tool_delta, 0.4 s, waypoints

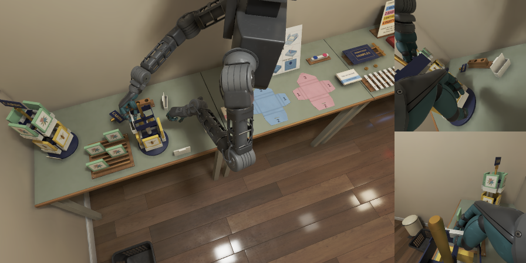R -348 1013 618, 16 81 -56, -96 -1 -29, 8, tips 15 30 124, 24 53 126, 6 54 124, -11 43 55. L -138 1153 696, -17 99 -4, 96 15 -25, 32, tips 15 -23 124, 24 -70 126, 6 -70 125, -10 -40 66. Base. Camera 1311, -1 88 47, 100 1 0

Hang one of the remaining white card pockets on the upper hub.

R500500500500500500514t500498500i499513500m500509501r501499506 L584430533497530478501t500500500i500500500m500500500r500500500
